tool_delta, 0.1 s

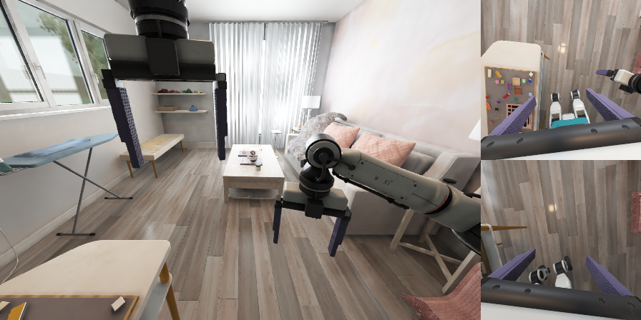R 165 364 311, 0 100 0, 96 0 -28, 128. L -103 98 263, 0 100 0, 97 0 25, 128. Base. Head -14 22. Camera 1346, 0 38 93, 100 0 0

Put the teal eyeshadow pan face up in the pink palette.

R501499500500500500500 L501499501500500500500 B505500528
